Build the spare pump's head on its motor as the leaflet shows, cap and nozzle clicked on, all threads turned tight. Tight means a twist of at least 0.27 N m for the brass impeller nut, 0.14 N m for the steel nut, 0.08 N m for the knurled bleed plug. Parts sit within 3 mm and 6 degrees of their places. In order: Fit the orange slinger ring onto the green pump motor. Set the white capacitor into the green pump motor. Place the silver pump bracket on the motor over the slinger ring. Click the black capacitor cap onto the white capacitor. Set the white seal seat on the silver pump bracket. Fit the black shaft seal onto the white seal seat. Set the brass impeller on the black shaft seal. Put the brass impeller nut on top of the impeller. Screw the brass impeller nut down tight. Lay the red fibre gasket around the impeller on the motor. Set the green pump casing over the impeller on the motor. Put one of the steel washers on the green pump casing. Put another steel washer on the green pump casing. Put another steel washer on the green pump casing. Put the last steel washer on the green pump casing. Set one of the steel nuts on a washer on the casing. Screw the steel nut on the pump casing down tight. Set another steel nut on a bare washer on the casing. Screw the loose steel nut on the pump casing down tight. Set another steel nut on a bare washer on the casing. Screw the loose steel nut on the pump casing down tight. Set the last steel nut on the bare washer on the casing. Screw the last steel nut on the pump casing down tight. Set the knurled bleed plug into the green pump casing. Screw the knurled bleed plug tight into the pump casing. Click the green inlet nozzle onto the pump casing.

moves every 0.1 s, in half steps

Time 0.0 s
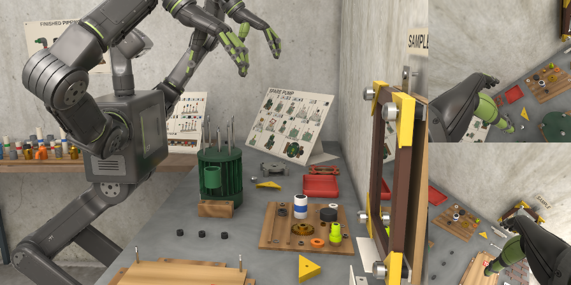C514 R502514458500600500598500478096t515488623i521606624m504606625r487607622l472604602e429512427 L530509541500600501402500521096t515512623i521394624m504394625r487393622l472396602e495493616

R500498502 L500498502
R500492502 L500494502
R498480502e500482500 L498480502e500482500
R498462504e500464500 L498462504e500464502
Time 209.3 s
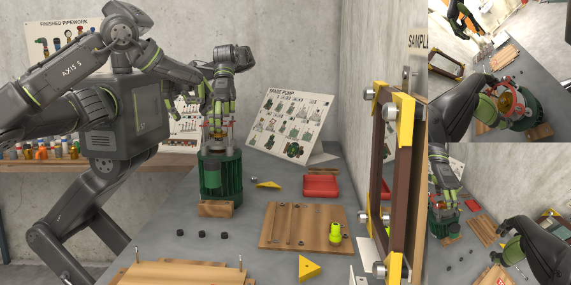C514 R486536458508597523596486524043t515518624i524575625m506576626r490540566l478540560e396532426 L501558530501600501515499599081t515501624i523403625m506407625r490457556l478458551e525516627

L498506500500486500500t502496501
L498506500500486500500
Lt502496501
L500500502
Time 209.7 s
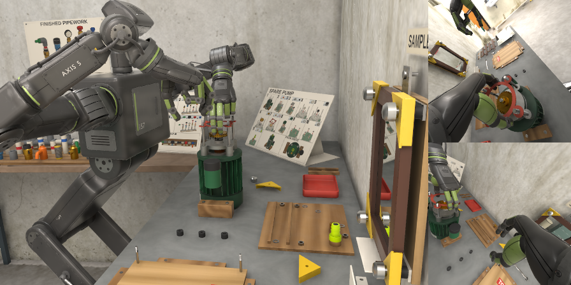C514 R485536458508597523596486524043t515518624i524575625m506576626r490540566l478540560e396532426 L501559530501600501507499600081t516501624i523403625m506407625r490457556l478458551e525514627

Lt502495500
hold
Lt500498500i500502500m501505500r500502510l501503509
Lt499500500
Lm501505500
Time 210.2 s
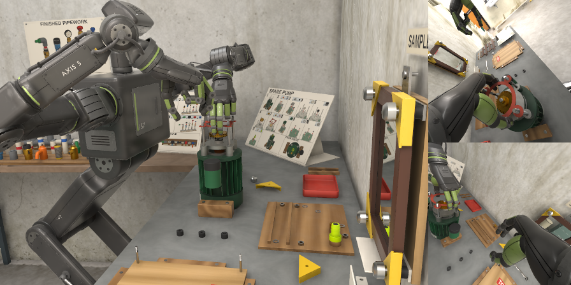C514 R486536458508597523596486524043t515518624i524575625m506576626r490540566l478540560e396532426 L501559530501600501507499600078t516501624i524404625m506411625r490460563l479461557e525514627

Lm500505500r500500503
Li500501501m500505500
L500500504m500505500
Lm500501500
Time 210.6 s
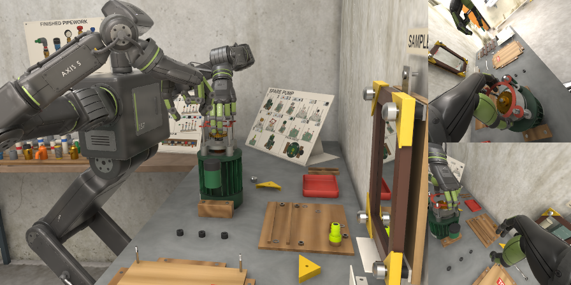C514 R485536458508597523596486524043t515518624i524575625m506576626r490540566l478540560e396532426 L501559530501600501507499600077t515502624i524404625m506416625r490460566l479461560e525514627

Lt500492501i500505500m500501500
Lt500487501i500507500m500503499r500500498l500500498
Lt500484501i500508500m500505499r500500497l501500497
hold
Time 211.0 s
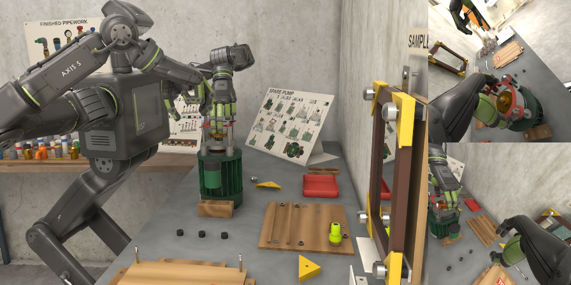C514 R485536458508597523596486524043t515518624i524575625m506576626r490540566l478540560e396532426 L501559530501600501507499600073t515500624i524406625m506416625r490459565l479461559e525515627

Li499506501m500505500r500500497l501499497
Lt501487501r500500497
Ll500500498
L498500502500502500500r500500497l500500498
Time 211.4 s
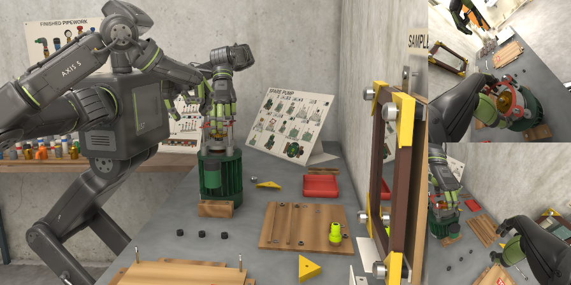C514 R485536458508597523596486524043t515518624i524575625m506576626r490540566l478540560e396532426 L501559530501600501507499600073t515499624i524406625m506416625r490460561l479460555e525515627

hold
L498500502500502500500r500499497l500499498
L498500502
L498500500498498500500
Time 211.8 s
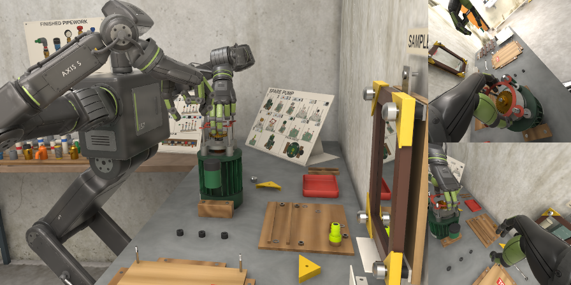C514 R486536458508597523596486524043t515518624i524575625m506576626r490540566l478540560e396532426 L501560530501600501508499600073t515499624i524406625m506416625r490459558l479460553e525515627

L500502500r500499498l500499498
L500502502500496500500
hold
L500500504
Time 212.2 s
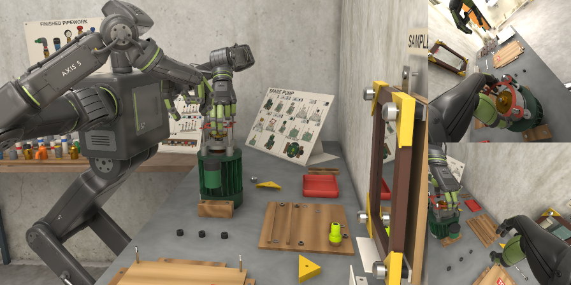C514 R485536458508597523596486524043t515518624i524575625m506576626r490540566l478540560e396532426 L501560530501600501506499600073t515500624i524407625m506417625r490458556l478459551e525515627

L500500504500502500500
L498502504500504500500
hold
L498500502
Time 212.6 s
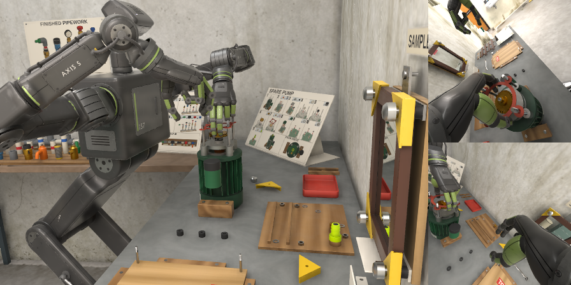C514 R485536458508597523596486524043t515518624i524575625m506576626r490540566l478540560e396532426 L501561530501600501508499600073t515500624i524407625m506417625r490458556l478459551e525515627

hold
hold
Lt501490501i499505501m500503500r500499500
L500498502t500497500i500502500m500501500
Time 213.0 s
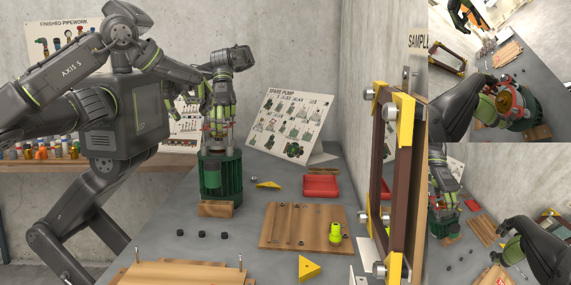C514 R486536458508597523596486524043t515518624i524575625m506576626r490540566l478540560e396532426 L501561530501600501507499600073t515500624i524406625m506417625r490458556l478459551e525515627

Lt500501500i500499500m500499500r500501500
Lt500503500i500497500m500497500r500501500
Lt500504500i500495500m500495500
Lt500504500i500495500m500486500r500500503l500500503
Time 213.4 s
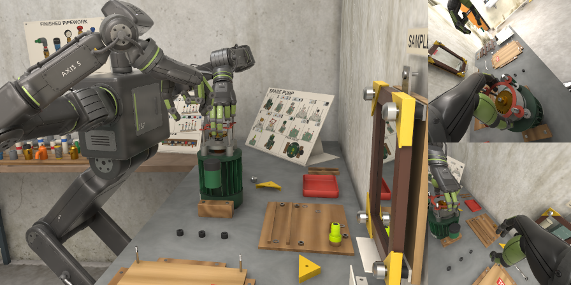C514 R485536458508597523596486524043t515518624i524575625m506576626r490540566l478540560e396532426 L501561530501600501508499600082t515504624i524402625m506413625r490459556l478459551e525516627

Li500497500m500489500r500501503l500501503
Lt500498500i500502500m500493500r500501507l501502506
Ll500501504
L498502502500496500500l500500503
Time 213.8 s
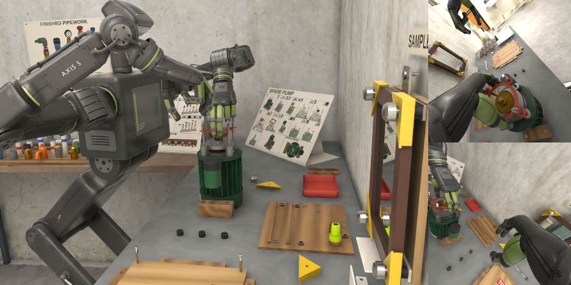C514 R485536458508597523596486524043t515518624i524575625m506576626r490540566l478540560e396532426 L501561530501600501507499600085t515503624i524403625m506403625r490460563l478460557e525516627

L498504500500492500500t500497500i500502500m500501500r500500504l500500503
L498510502i500502500m500502500r500500502l500500502
L500514502r500500502
L500516502l501501501
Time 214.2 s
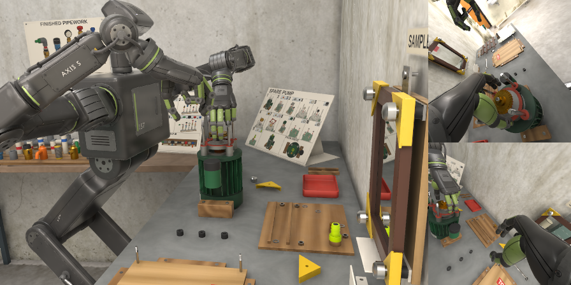C514 R485536458508597523596486524043t515518624i524575625m506576626r490540566l478540560e396532426 L501563530501600501504499600081t515501624i524405625m506405625r490460565l478460559e525516627

L500518502
L498518502e500500498
L498516504t500502500i500498500m500498500
hold
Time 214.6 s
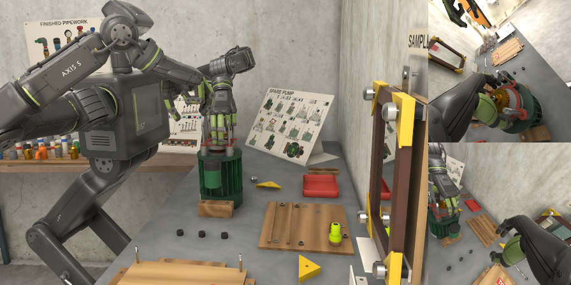C514 R485536458508597523596486524043t515518624i524575625m506576626r490540566l478540560e396532426 L501568530501600501504499600082t515502624i524404625m506404625r490460566l479461560e526517626

L500502502
hold
Lt500504500i500497500m500496500
L498500502
L498502504t500504500i500497500m500496500
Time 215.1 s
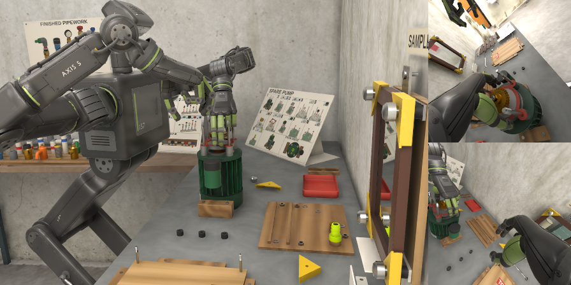C514 R486536458508597523596486524043t515518624i524575625m506576626r490540566l478540560e396532426 L501568530501600501504499600091t515506624i524400625m506400625r490460566l479461560e526517626

Lt500504500i500496500m500496500
L500502502
hold
hold
hold
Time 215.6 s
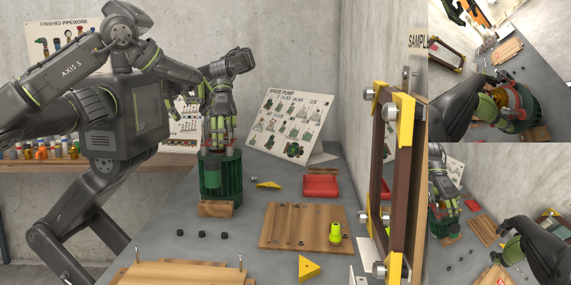C514 R486536458508597523596486524043t515518624i524575625m506576626r490540566l478540560e396532426 L501569530501600501504499600096t515510624i524396625m506397625r490460566l479461560e526517626

L500482504
L500460504
L500434502
L500416504t500502500i500499500m500498500
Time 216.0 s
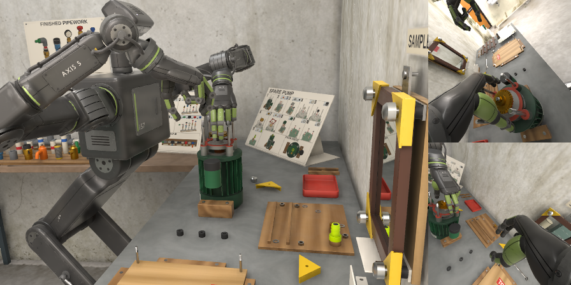C514 R486536458508597523596486524043t515518624i524575625m506576626r490540566l478540560e396532426 L502561530501600501504499600096t515510624i524397625m506397625r490460566l479461560e525514627

L501410518500504500500
L502416538500510500500i500499500
L504432574500526500500e479506561
L508454604500542500500e476530581
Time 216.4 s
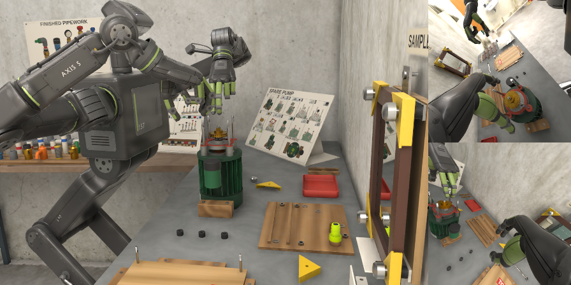C514 R485536458508597523596486524043t515518624i524575625m506576626r490540566l478540560e396532426 L502544538501600501513499599096t515512623i524396625m506395625r490460566l479461560e521512634

L509478622500556500500e475550584
L507502622500566500500e476560571
L506536612500572500500e479566557
L505568598502574502500e482562545
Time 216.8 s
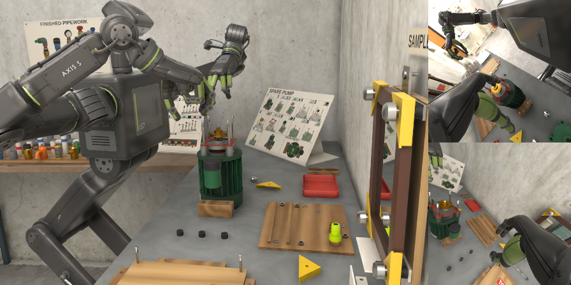C514 R485536458508597523596486524043t515518624i524575625m506576626r490540566l478540560e396532426 L503542560502600499551500586096t515512623i524395625m506395625r490460566l479461560e516524650

L505592584502572502500e484554533
L504604576502570500500
L502606574502566500500
L502604572502564500500
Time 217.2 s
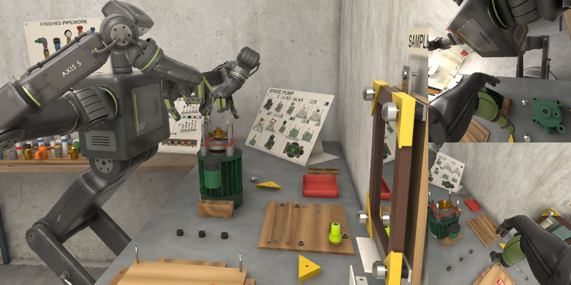C514 R485536458508597523596486524043t515518624i524575625m506576626r490540566l478540560e396532426 L505562578501600499587500549096t515512623i524395625m506395625r490460566l479461560e512535657

L504602570502558500500
L504600570502552500500
L501586558500540498500e481518517
L500572542500530498500
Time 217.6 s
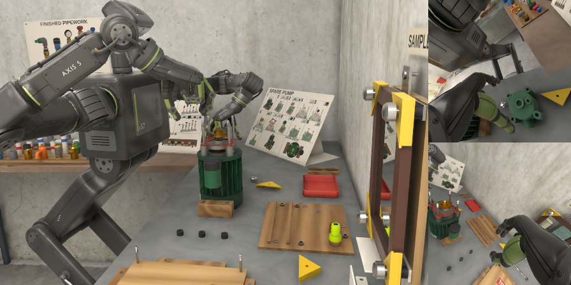C514 R486536458508597523596486524043t515518624i524575625m506576626r490540566l478540560e396532426 L506586594500600500600500508096t515512623i524395625m506395625r490460566l479461560e508542662

L501554524500516498500
L501538510
L500520502
hold
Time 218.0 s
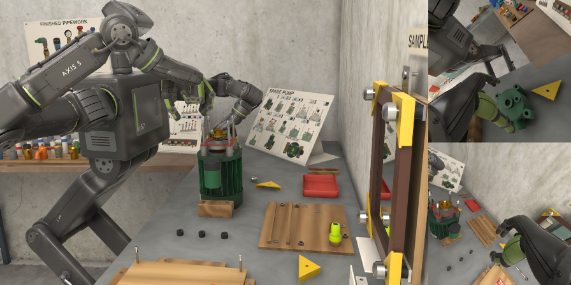C514 R485536458508597523596486524043t515518624i524575625m506576626r490540566l478540560e396532426 L506595597501600500600499501096t515512623i524395625m506395625r490460566l479461560e507544663

hold
L500498500500500500500
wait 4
L500498498
hold
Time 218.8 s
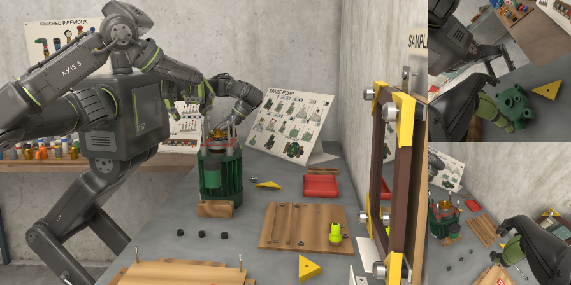C514 R485536458508597523596486524043t515518624i524575625m506576626r490540566l478540560e396532426 L506595596500600500600499501096t515512623i524395625m506395625r490460566l479461560e507544662

hold
hold
L500510500
L498524500
L498530502
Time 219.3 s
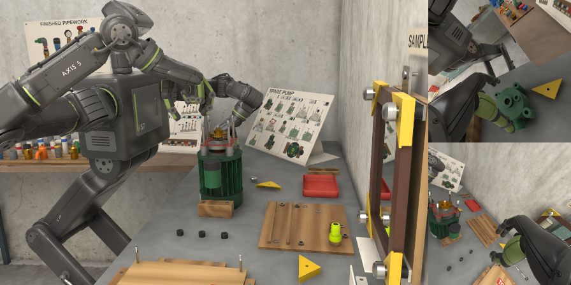C514 R485536458508597523596486524043t515518624i524575625m506576626r490540566l478540560e396532426 L506597596501600500600499501096t515512623i524395625m506395625r490460566l479461560e507545662

L498530502
L500528500
L500526500
L500522502
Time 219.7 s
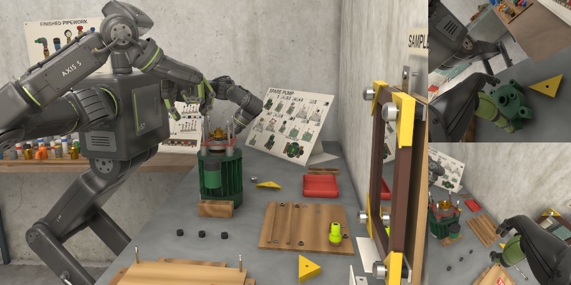C514 R485536458508597523596486524043t515518624i524575625m506576626r490540566l478540560e396532426 L506604596500600500600500501096t515512623i524395625m506395625r490460566l479461560e508547662

L498520502
L498512500
hold
hold
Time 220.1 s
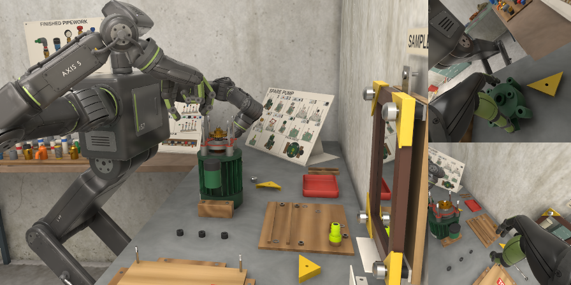C514 R485536458508597523596486524043t515518624i524575625m506576626r490540566l478540560e396532426 L506607596500600500600500501096t515512623i524395625m506395625r490460566l479461560e508548662

Lt500492502i500506501m500505500
hold
Lt500493501i500506500m500505500
Lt500499500i500504500m500505500
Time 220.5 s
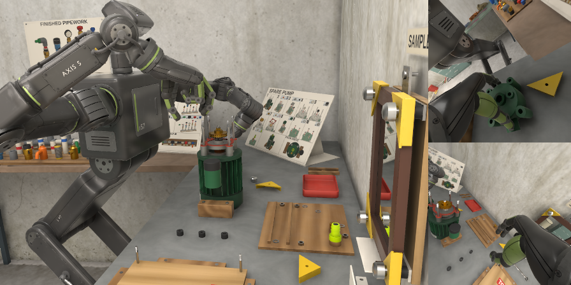C514 R486536458508597523596486524043t515518624i524575625m506576626r490540566l478540560e396532426 L506607596501600500600499501090t515506624i524402625m506400625r490460566l479461560e508548662

Lt500502500i500504500m500505500
Li500505500m500505500
Li499500500m500505500
Li500499500m500505500
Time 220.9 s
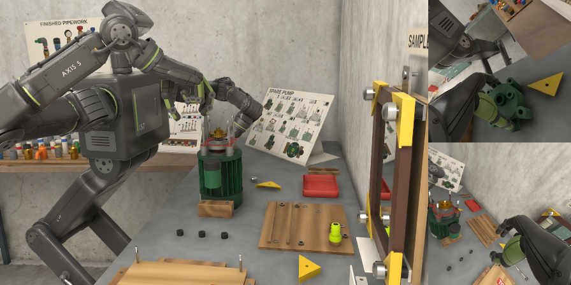C514 R485536458508597523596486524043t515518624i524575625m506576626r490540566l478540560e396532426 L506607596500600500600500501088t515507624i524404625m506405625r490460566l479461560e508548662

Li500501500m500501500
Lt500484503i500510501m500507500r500500499l500499499
Lt501466503i499518501m500515499r500500497l500500497
Lt502453499i498523500m500522497l501500497
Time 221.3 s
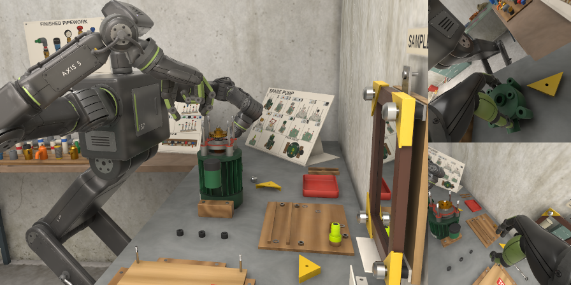C514 R485536458508597523596486524043t515518624i524575625m506576626r490540566l478540560e396532426 L506606596501600500600499501081t515503625i524406626m506407625r490460564l479461558e507548662

Li498523500r500500497l501500497
Li498524500m500522497r500500497l501499497
hold
Li498524499r500500497l500500498
Lr499500497l500500498
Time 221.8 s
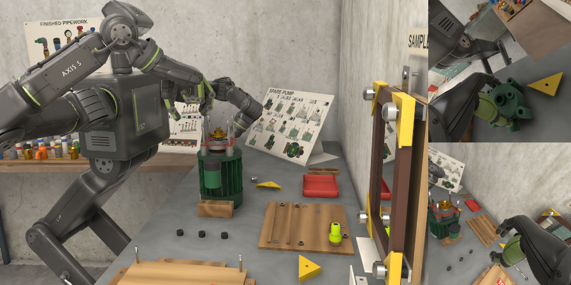C514 R485536458508597523596486524043t515518624i524575625m506576626r490540566l478540560e396532426 L506606596501600500600499501080t515502626i524407626m506407625r491460561l479460554e507548662

L500496502
L500484502
L500464498500498500500r500499498l500499498
L499432484500490500500
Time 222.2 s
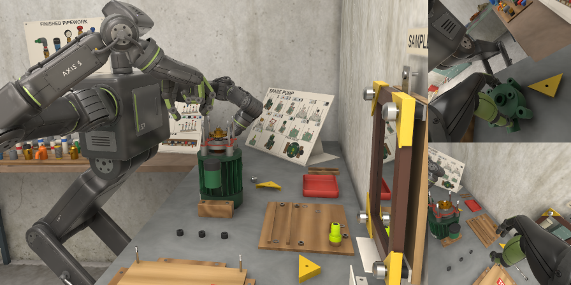C514 R486536458508597523596486524043t515518624i524575625m506576626r490540566l478540560e396532426 L506605596500600500600500501080t515503626i525407626m506407625r490460558l479460553e507547662

L498402470500482500500
L497386454500470500500e515464489
L497382442500460500500r500498499l500499499
L497382438500452502500
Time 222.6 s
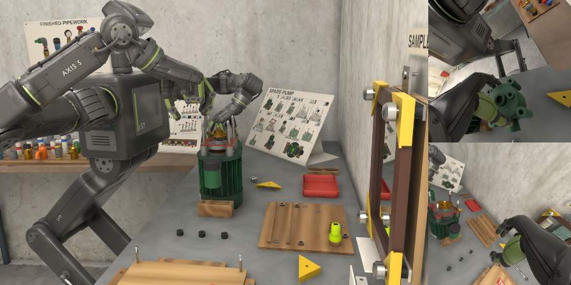C514 R486536458508597523596486524043t515518624i524575625m506576626r490540566l478540560e396532426 L506581587501600500597499522080t515503626i525407626m506407625r490459557l478459551e510541659

L495382438500448502500
L495380438500444500500
L495380438500442500500e515446479
L495382438498440500500
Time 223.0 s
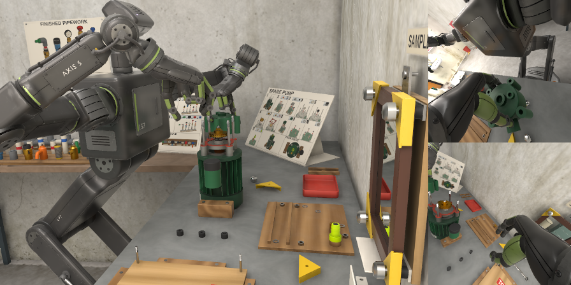C514 R486536458508597523596486524043t515518624i524575625m506576626r490540566l478540560e396532426 L505556574501600500581499559080t515503626i525407626m506407625r490457556l478458550e514532654

L497386436498440500500
L496396422500438500500
L493412406500438500500e519428443
L492442388500442500500e518424429
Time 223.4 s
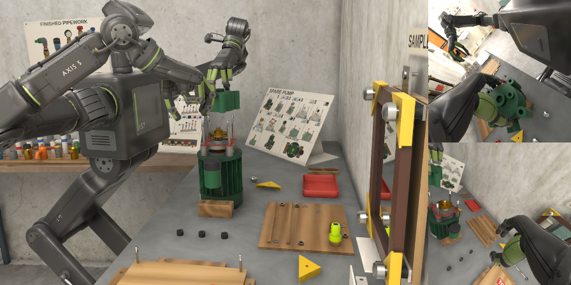C514 R486536458508597523596486524043t515518624i524575625m506576626r490540566l478540560e396532426 L503535557501600500547499588080t515503626i525407626m506407625r490457556l478458550e518518644

L492472382500448500500e518434419
L492492390500458500500e514444419
L493502410498470500500e508460431
L497512444498482500500e506480456
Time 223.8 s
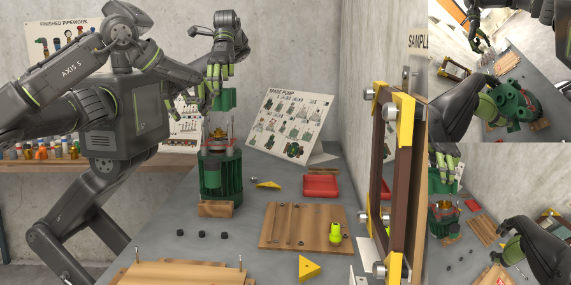C514 R486536458508597523596486524043t515518624i524575625m506576626r490540566l478540560e396532426 L501532533501600501517499599080t515503626i525407626m506407625r490457556l478458550e521505628

L501518478e505498482
L502512498
L500504504
hold
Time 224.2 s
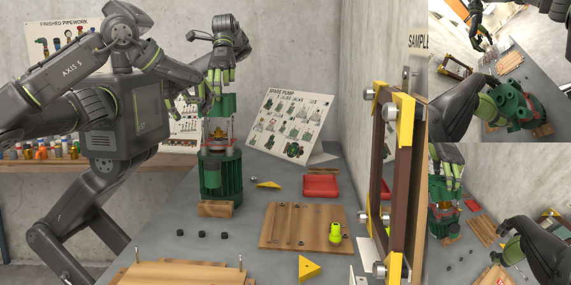C514 R486536458508597523596486524043t515518624i524575625m506576626r490540566l478540560e396532426 L501536530501600501514499599080t515503626i525407626m506407625r490457556l478458550e522505625

hold
hold
Lt503457498i497525499
hold
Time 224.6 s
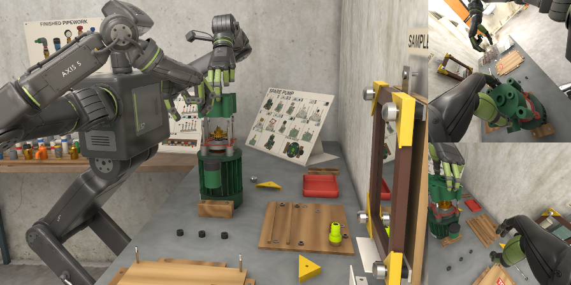C514 R486536458508597523596486524043t515518624i524575625m506576626r490540566l478540560e396532426 L501536530501600501514499599080t515503626i524407626m506407625r490457556l478458550e522505625

L498494502500498500500
hold
hold
hold
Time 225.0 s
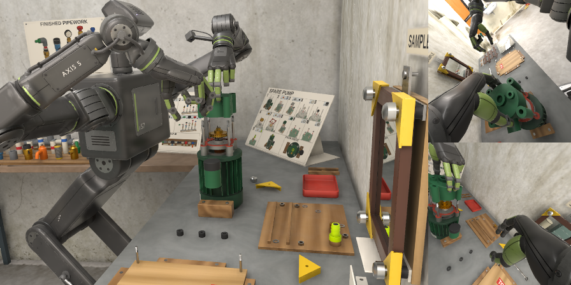C514 R486536458508597523596486524043t515518624i524575625m506576626r490540566l478540560e396532426 L501536529501600501513499599080t516503626i524407626m506408625r490457556l478458550e522505625

hold
L498494506
hold
Lt501458498
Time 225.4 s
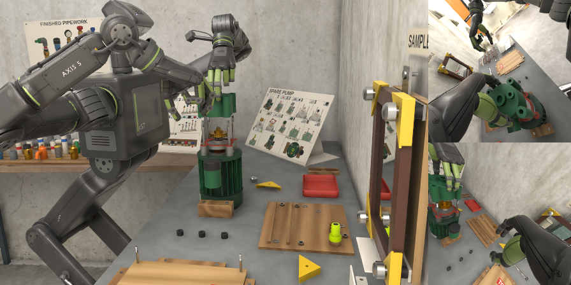C514 R486536458508597523596486524043t515518624i524575625m506576626r490540566l478540560e396532426 L501536530501600501513499599080t516503625i524407626m506408625r490457556l478458550e522505625

hold
hold
L498500504502498500500
L498506504502494500500
L498508504502494500500
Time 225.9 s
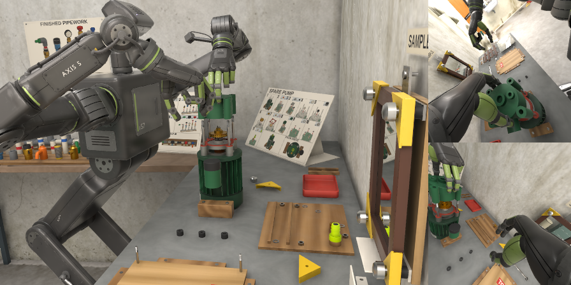C514 R486536458508597523596486524043t515518624i524575625m506576626r490540566l478540560e396532426 L501537530501600502510498599080t516503625i524407626m506408625r490457556l478458550e522505625

L500506504
L500506502500498500500
L498506502
hold
